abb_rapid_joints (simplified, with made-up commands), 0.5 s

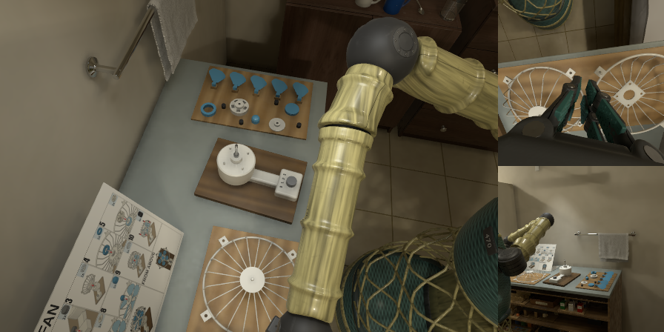R joints 114 -1 67 94 -66 -67 -69, 620 265 143, 0 0 -100, 44 90 0, 12. Torso joints 610. Base. Camera 721 311 939, 5 -50 -86, -99 -16 4
MoveAbsJ [113.6,-1.3,66.8,94.1,-66.0,-66.8,-68.7], v10, fine, tool0;
g_MoveTo 11.6;
Set_torso [609.5];
Set_base [0.0,0.0,0.0];

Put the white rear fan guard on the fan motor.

MoveAbsJ [106.7,-11.6,71.1,81.1,-69.4,-71.4,-105.7], v300, fine, tool0;
Set_base [-0.1,0.0,0.0];
